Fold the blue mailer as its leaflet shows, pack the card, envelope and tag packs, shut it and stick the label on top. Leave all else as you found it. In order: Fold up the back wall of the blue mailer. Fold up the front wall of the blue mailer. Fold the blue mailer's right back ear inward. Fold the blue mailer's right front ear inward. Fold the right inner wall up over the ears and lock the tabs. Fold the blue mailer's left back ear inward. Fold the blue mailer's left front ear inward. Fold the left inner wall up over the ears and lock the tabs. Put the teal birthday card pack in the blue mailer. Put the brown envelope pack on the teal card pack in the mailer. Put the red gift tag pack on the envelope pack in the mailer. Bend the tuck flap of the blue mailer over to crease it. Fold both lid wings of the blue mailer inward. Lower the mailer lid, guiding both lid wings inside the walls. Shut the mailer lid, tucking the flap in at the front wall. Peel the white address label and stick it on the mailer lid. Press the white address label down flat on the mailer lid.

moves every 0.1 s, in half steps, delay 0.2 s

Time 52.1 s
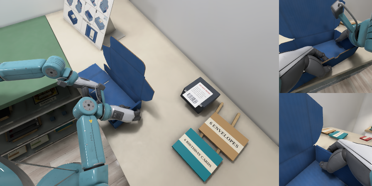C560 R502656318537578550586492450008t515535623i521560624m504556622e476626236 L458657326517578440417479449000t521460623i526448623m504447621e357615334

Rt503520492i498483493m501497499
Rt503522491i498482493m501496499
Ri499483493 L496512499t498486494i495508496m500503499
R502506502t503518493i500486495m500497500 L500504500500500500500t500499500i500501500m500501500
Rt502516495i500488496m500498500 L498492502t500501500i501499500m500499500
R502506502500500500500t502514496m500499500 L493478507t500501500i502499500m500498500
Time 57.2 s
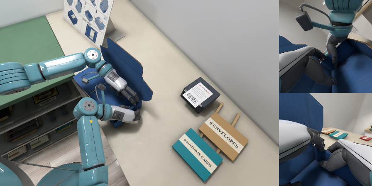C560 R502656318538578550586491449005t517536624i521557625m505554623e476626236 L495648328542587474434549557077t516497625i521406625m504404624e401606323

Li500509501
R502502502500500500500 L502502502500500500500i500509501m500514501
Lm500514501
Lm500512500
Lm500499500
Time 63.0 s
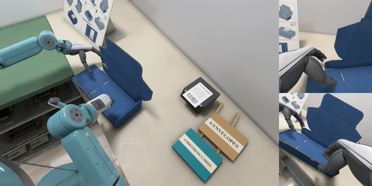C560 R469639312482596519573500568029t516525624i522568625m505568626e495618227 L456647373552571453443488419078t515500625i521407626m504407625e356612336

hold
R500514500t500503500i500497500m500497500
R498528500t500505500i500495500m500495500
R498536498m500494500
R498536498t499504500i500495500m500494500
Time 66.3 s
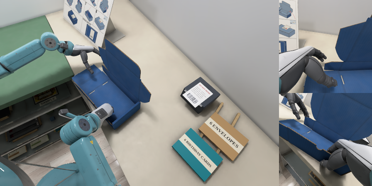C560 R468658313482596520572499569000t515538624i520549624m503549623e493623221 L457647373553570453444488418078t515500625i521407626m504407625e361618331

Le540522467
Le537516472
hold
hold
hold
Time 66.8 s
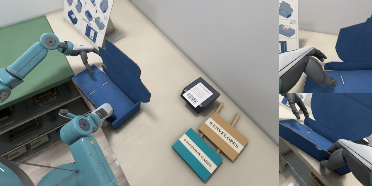C560 R468658313482596520572499569000t515538624i520549624m503549623e493623221 L457647373553570453444488418078t515500625i521407626m504407625e371624323

hold
R501526496 L510516480500502500500
R501530496 L514530456502506502500
L495532446505504507500
R501530496 L475522448508500511500
L474510442512492518500
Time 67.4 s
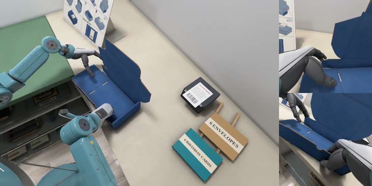C560 R468658313482596520572499569000t515537624i520549624m503549623e493623221 L458651367551572453442488419078t515500625i521407626m504407625e369628318

L489502435513484524500e486530452
L509498431511476526500e510522457
L527498433509474525500i500503500e518510478
L539498439509488516500e513496504
L545500448508506509500i500504500e515492513
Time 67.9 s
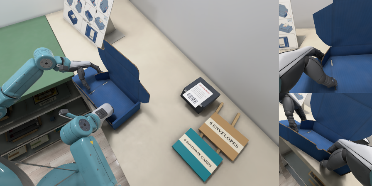C560 R468658313482596520572499569000t515537624i520549624m503549623e493623221 L454652353543583466454488412079t515500625i521404625m504407625e366634309

L555504467506524501500e524486518
L556506487504530497500
L511502502500506500500
L460498514496478501500
L440492536496478499500i500499500
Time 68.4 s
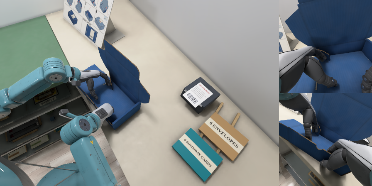C560 R468658313482596520572499569000t515537624i520549624m503549623e493623221 L466653342535589470448491415077t515500625i521409625m504407625e371632311

L450488555497494496500
L465476548504516497500i500498500
L475462529511534496500
L481452518518542496500
L483454516518542496500
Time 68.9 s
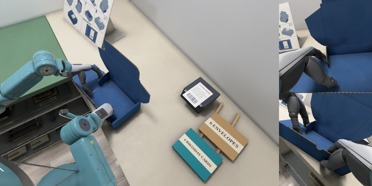C560 R468658313482596520572499569000t515537624i520549624m503549623e493623221 L455649350538588471453491412078t515500625i521408625m504407625e363631314

L480462510519540492500
L476470503522536485500
L470482494525532481500
L467490488528528476500
L465494487527526474500
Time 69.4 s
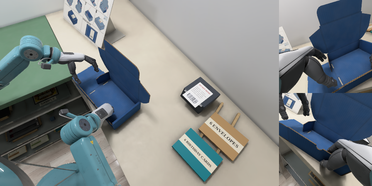C560 R468658313482596520572499569000t515537624i520549624m503549623e493623221 L449638353534590474425509435078t515500625i521407625m504407625e353626322

L465496487527526474500
L467496486526526476500
L469502488526526476500
L478528492522520475500e461506467
L489558498517514474500e483522454
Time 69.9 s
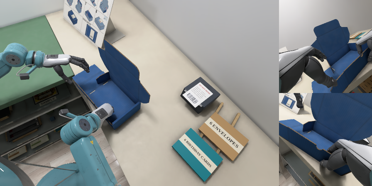C560 R468658313482596520572499569000t515537624i520549624m503549623e493623221 L439635349551585488417544464078t515500625i521407625m504407625e332624317

L505568507512506479500
L520560516507502484500
L533538522504500487500
L542512526504500491500
L551494520505502497500
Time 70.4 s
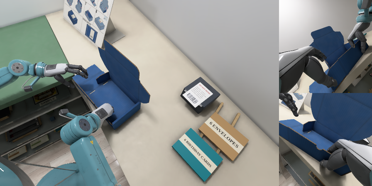C560 R468658313482596520572499569000t515537624i520549624m503549623e493623221 L439647350564576493425562477078t515500625i521407625m504407625e332629309

L561486508507504505500
R499530494 L567482489505508517500t501498500
L566482475502510530500
L558488466500512539500t502497500
L549496462500512543500
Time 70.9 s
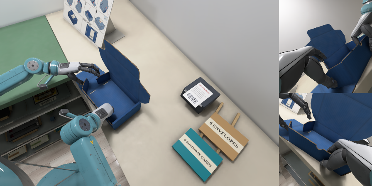C560 R469658313482596520573499569000t515537624i520549624m503549623e493623221 L453646353563577494423562482080t514502624i521407625m504407625e345630315

L541504459503512544500
L536508456505514544500t502498500
L526512448504514542500
L516512450503512536500
L502504489499502506500t503499500
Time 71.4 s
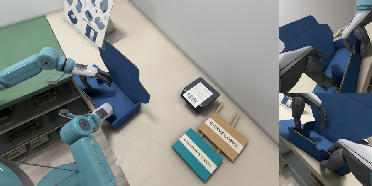C560 R468658313482596520573499569000t515537624i520549624m503549623e493623221 L464646342529595491404529494078t514500624i521407625m504407625e361624325

L491494536495492476500
L479490557494486460500
L470492553496484458500
L462494546494484458500t500501500
L454498544493482463500t499502500
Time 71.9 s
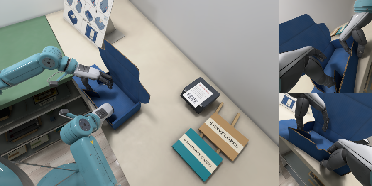C560 R468658313482596520573499569000t515537624i520549624m503549623e493623221 L463645343534593490406533491076t517498624i521407625m504407625e356625324

L440498545484478473500e434516466
L427498545474472481500t499501500
L425502542469470486500
L428508539469470486500t499500500
L435518533469472486500
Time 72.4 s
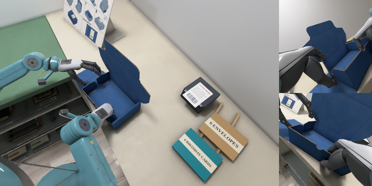C560 R468658313482596520573499569000t515537624i520549624m503549623e493623221 L448644355560579488422553467078t516500624i521407625m504407625e339628316

L441528530471470485500
L443532530471470485500
L442534528471470485500
L444534527471470485500
L448532525473470485500
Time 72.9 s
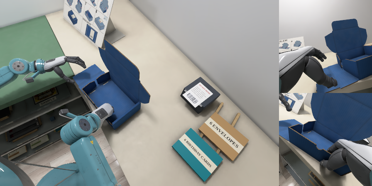C560 R468658313482596520573499569000t515537624i520549624m503549623e493623221 L431648363574566486443549434078t515500624i521407625m504407625e329630305

L467520517482480491500
hold
L501502504500500500500
hold
L502502502
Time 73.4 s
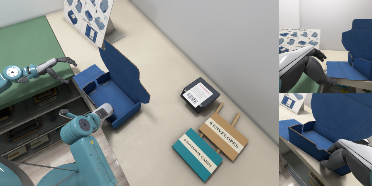C560 R468658313482596520573499569000t515537624i520549624m503549623e493623221 L422653367581557489460541418078t515500624i521407625m504407625e327632299

hold
hold
L502502502
L504502501
hold
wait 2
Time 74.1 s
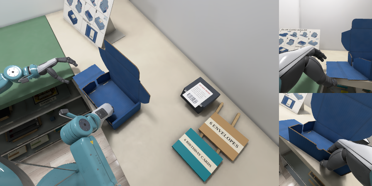C560 R468658313482596520573499569000t515537624i520549624m503549623e493623221 L423653367581558489460541418078t515500624i521407625m504407625e328632299

R499512494
R499492494
R499474496
R500456500
R500452500e511484514
R500456502e511482514 L502502502
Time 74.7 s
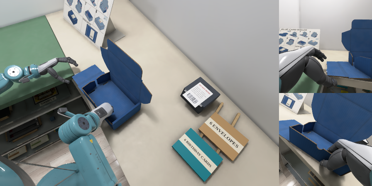C560 R468653312482597519573500569000t515538624i520550624m503549624e493622222 L423653367581558489460541418078t515500624i521407625m504407625e328632299

R500472500m502489494 L512502510
L524502520500502500500
L531502524
Rt503529485i499479488 L533502524
L531502524
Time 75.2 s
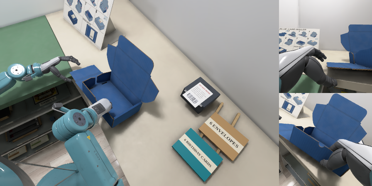C560 R468647312482597519573500569000t516539623i521551625m504550624e495620224 L426653370581557488459541419078t515500624i521407625m504407625e330632301

R500504500 L529504523500502500500
R500518500 L517502515
R500534500 L507500505
R500544500
R502544500 L500500500498498500500
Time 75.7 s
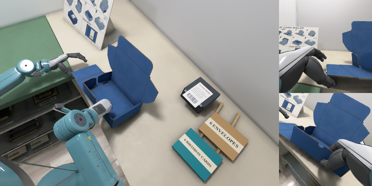C560 R468650312482597518573500569000t516539623i520551624m504550624e494621223 L433654375581557487458541419078t515500624i521407625m504407625e338633307

R500546500 L500496500486488501500
R500542500i499480490 L502490498472476502500e483498495
R500528498 L504484497465470499500e505514476
R499522496t504532484i499482490m500492496 L506482499463470499500e536530456
L505484503463468499500
